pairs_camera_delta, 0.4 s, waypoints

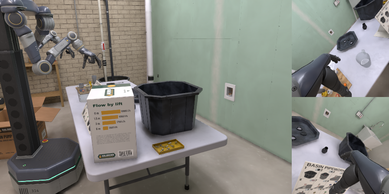R -392 -220 1549, 4 96 28, 100 -5 4, 96, tips 15 -12 123, 23 106 124, 6 106 125, -10 40 66, -21 39 60. L -758 -384 2060, 4 96 28, -100 5 -4, 96, tips 15 12 123, 23 -106 124, 6 -106 125, -10 -40 66, -21 -39 60. Base. Camera 1107, -4 -96 -28

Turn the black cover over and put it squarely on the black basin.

R: position x=+0 y=+0 z=+0 rotation rx=+0.0 ry=-0.1 rz=+0.1 thumb thumb_x=+0 thumb_y=+0 thumb_z=+0 index index_x=-1 index_y=+0 index_z=+0 middle middle_x=-1 middle_y=+0 middle_z=+0 ring ring_x=+0 ring_y=+0 ring_z=+0 little little_x=+0 little_y=+0 little_z=+0 | L: position x=+0 y=+0 z=+0 rotation rx=+0.0 ry=-0.1 rz=+0.0 thumb thumb_x=+0 thumb_y=+0 thumb_z=+0 index index_x=-1 index_y=+0 index_z=+0 middle middle_x=+0 middle_y=+0 middle_z=+0 ring ring_x=+0 ring_y=+0 ring_z=+0 little little_x=+0 little_y=+0 little_z=+0 | base forward=+109 left=-4 turn_left=+0.1
